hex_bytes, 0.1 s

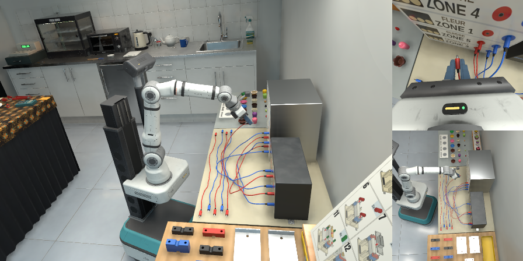R 209 741 1360, 56 82 10, 18 0 -98, 11. Base. Camera 909, -5 49 87, 99 11 0

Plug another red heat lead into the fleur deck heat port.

83C8907FE7878008B0FFF800800800
